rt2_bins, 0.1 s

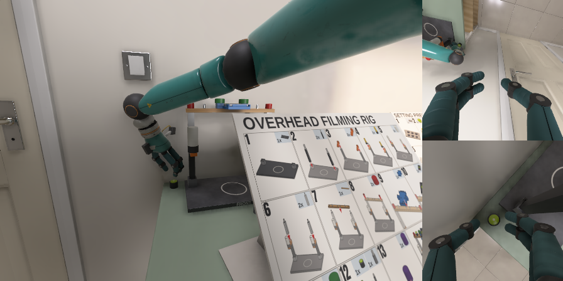R 631 -337 69, 5 -42 -91, -98 -18 3, 42, tips 0 -30 145, 12 29 146, -12 29 146. L 576 -2 533, 38 -18 -91, 42 91 0, 28, tips 0 23 145, 12 -22 147, -12 -22 147. Base. Head -46 11. Camera 170 -67 268, 69 -71 -18, -72 -70 0

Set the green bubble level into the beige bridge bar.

0 128 127 122 128 128 130 169 128 128 128 128 128 128 128 128 128 128 128 128 128 128 128 199 128 128 128 128 128 128 128 128 128 128 128 128 128 128
